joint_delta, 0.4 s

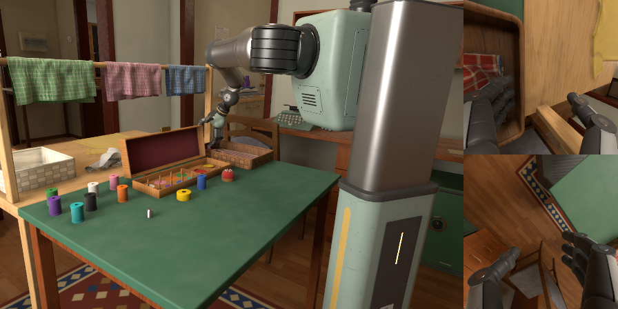R joints 124 56 -122 132 -76 12 73, 401 -269 170, -1 1 -100, 1 100 1, 69, tips 0 -44 145, 23 43 146, 0 43 147, -23 43 146. L joints 92 7 -118 53 -68 -15 -7, 751 189 68, 40 35 -84, 72 45 53, 88, tips 0 54 145, 23 -53 147, 0 -52 147, -23 -52 147. Torso joints 715. Base. Camera -614 621 389, 89 -37 -27, -37 -93 4

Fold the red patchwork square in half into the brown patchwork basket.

R500500500500500500500501t500500500i500500500m500500500r500500500 L494498498493506499497501t500501500i500500500m500500500r500500500 B500500500
